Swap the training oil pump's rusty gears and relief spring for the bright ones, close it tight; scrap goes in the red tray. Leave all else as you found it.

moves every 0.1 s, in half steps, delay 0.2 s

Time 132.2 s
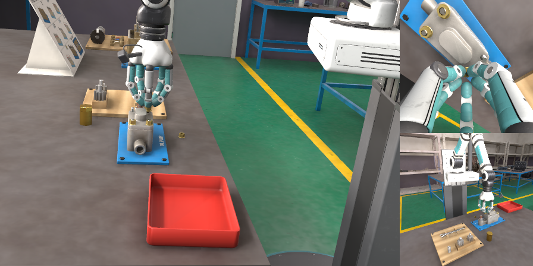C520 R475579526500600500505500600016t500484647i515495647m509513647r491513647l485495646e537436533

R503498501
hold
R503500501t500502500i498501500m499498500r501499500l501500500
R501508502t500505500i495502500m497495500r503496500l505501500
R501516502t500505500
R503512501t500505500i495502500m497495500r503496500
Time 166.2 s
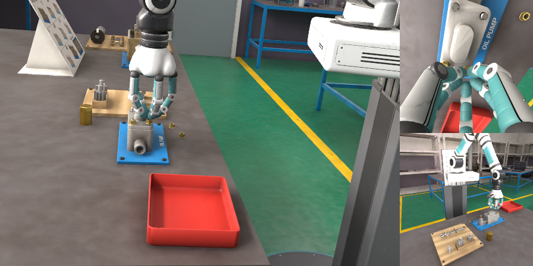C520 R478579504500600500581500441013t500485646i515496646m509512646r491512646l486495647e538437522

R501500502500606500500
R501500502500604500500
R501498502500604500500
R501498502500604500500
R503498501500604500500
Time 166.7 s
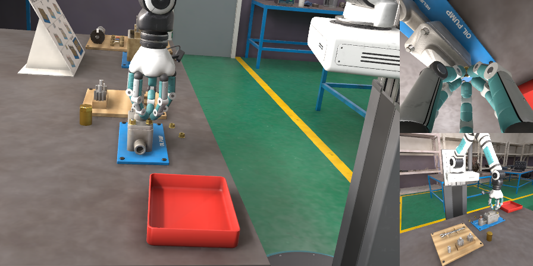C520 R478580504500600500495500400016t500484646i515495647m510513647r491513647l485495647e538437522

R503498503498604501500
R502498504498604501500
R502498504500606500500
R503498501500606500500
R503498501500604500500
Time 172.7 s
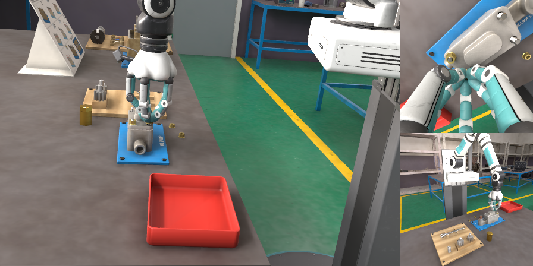C520 R478581504500600500600500508005t500489646i511497646m506509646r493508646l490496646e537438522

R503486501500582500500t500494500i506498500m504505500r497506500l494499499
R503492501500600500500t500494500i506498500m504505500r497506500l494499499
R501494502500602500500
R501494502500602500500
R501492502500604500500
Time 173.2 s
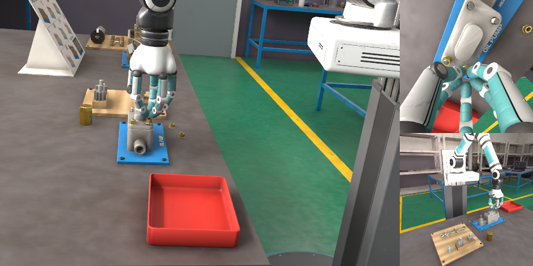C520 R478578504500600500594500467013t500485646i514495646m508511646r491511646l486495646e539436523

R503492501500604500500m501501500
R503494501500602500500
R501494502500602500500
R501492502500604500500
R501492502500604500500
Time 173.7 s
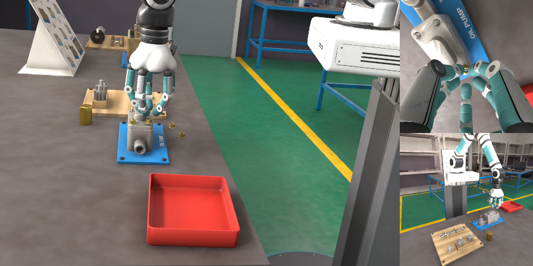C520 R478577504500600500526500403021t500481647i518494646m511515647r489515646l482494646e540435523

R503492503500604500500
R503492503498602501500
R501494502498602501500
R501494502500604500500
R503494501500604500500
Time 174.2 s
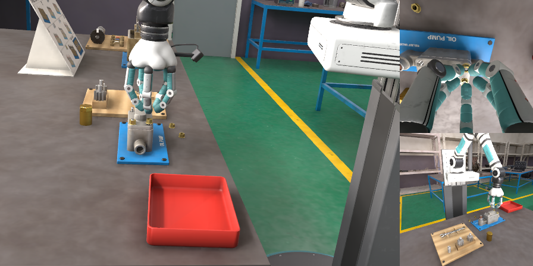C520 R478575504500600500428500431021t500481647i518494646m511515647r489515646l482494646e541434523

R503492501500604500500
R503492503500602500500
R502494504500602500500
R502494504498604501500
R503492501498604501500
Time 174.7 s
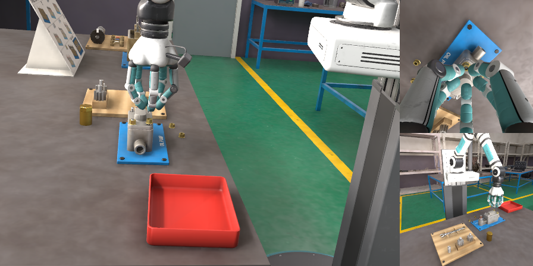C520 R478574504500600500401500512021t500481647i518494646m511515647r489515646l482494646e541434523

R503492501500602500500
R503492501500602500500
R503492501500604500500
R503494501500604500500
R503494501500604500500
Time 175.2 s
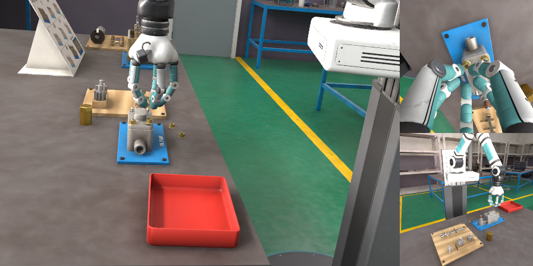C520 R478573504500600500463500593021t500481647i518494646m511515647r489515646l482494646e542433524

R503492501500604500500
R503492501500602500500
R503494501500602500500
R501494502500594500500
R501496502501556502500
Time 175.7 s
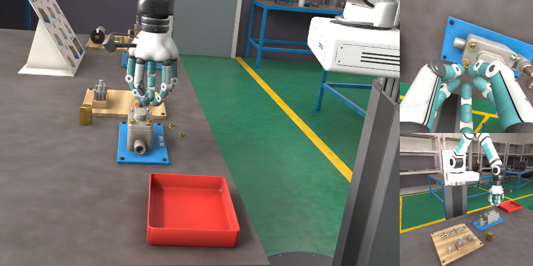C520 R478571504500600500556500583021t500481647i518494646m511515647r489515646l482494646e543432524

R503496501501518502500
hold
hold
R501534502t500502500i498501500m499498500r501499500l502500500
R501564502t500505500i496501500m497496500r503497500l504501500
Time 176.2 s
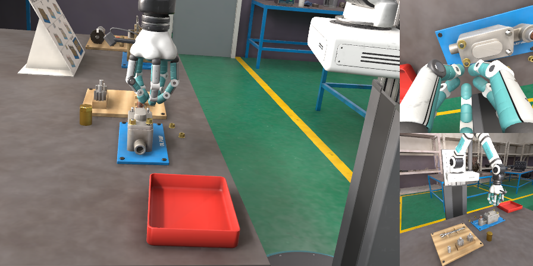C520 R478571504500600500586500550021t500481647i518494646m511515647r489515646l482494646e543432524

R501558502
R503532503t500505500i495502500m497496500r503496500l505502500
R503512503498498501500t500505500i495502500m497496500r502496500l505502500
R503504503498490501500t500505500i502500501m497496500r502496500l505502500
R503502503500454500500t500499500r503496500l505502500
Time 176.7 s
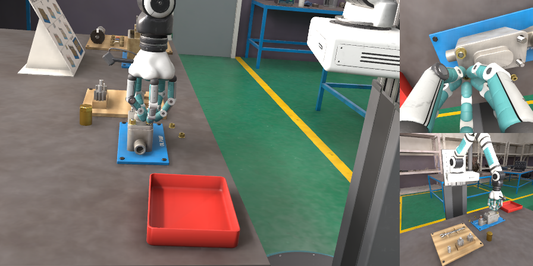C520 R478582504500600500586500551013t500486647i512496646m509512647r492512646l486495647e537438522

R505502502502418499500t500504497i496501498m496494496r503495497l506502496
R503504503500400500500t500507496i491502496m495492494r505494495l509503494
R503502501499396498500l507503494
R503502501500398500500m497492495r505496496
R503502503500398500500i493501497
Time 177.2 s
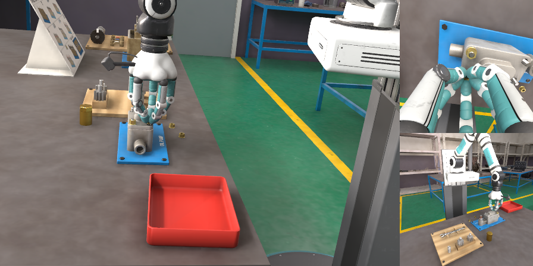C520 R478582504499600500550500587008t500488647i512497646m506510647r493509647l489496647e537438522

R503502503500396500500m498492496
R503504503500396500500r504495496
R503504503500396500500
R503504503502396499500
R503504501502394499500i494500497m496494496r504496498l507503497
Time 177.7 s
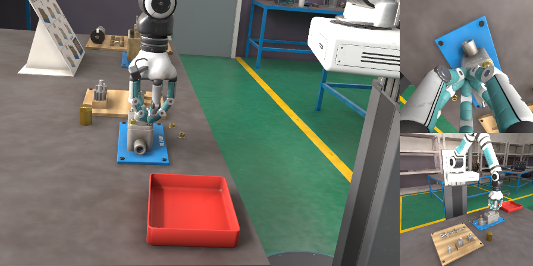C520 R478582504499600500457500590006t500489647i510497646m506509646r493509645l489496646e537438522

R503504501499392498500
R503504503499392498500
R502504504500392500500
R503504501500392500500
R503504501500392500500r504496497
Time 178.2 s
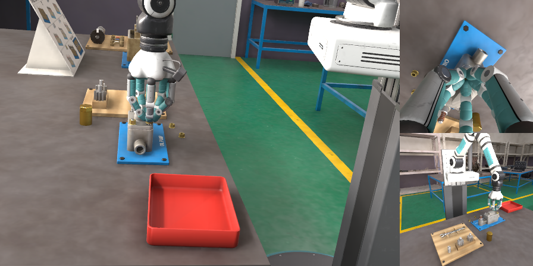C520 R478581504500600500401500514006t500489647i510497646m506509646r493508646l490496646e537438522

R503504501500392500500
R503504501500392500500
R503504501500392500500r504496496
R503504501500392500500
R503504501501392502500r504496497
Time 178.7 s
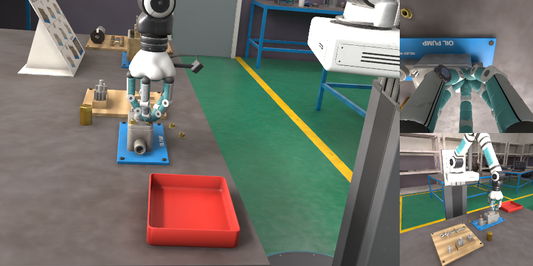C520 R478581504500600500435500424006t500489647i510497646m506509646r493508645l490496646e537438522

R502504499501392502500
R502504499500420500500
R502504499500462500500
hold
hold
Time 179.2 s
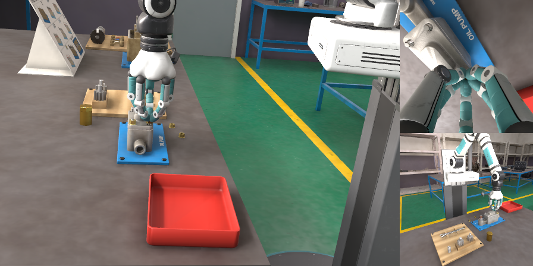C520 R478581504500600500522500402006t500488647i510497646m506509646r493508645l490496646e537438522

R503492501t500504497i496500498m497496497r503497498l504502497
R503482501500508500500t500501499i499500499m499499499r501499499l501501499
R503484501500544500500t500497500i503499500m502502500r498502500l498499500
R501490502500582500500t500495501i505499501m503504501r497505501l495499501
R501496502498600501500t500496500r498504501l496499500
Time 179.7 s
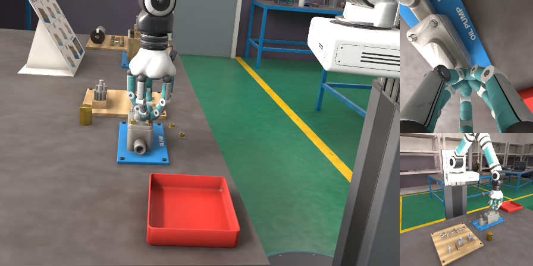C520 R478580504500600500524500403006t500488646i510496646m506509646r493508645l490496646e538437522

R501498502498604501500t500498500
R503498503500604500500
R503498503500604500500
R501500502500604500500
R501500502500604500500
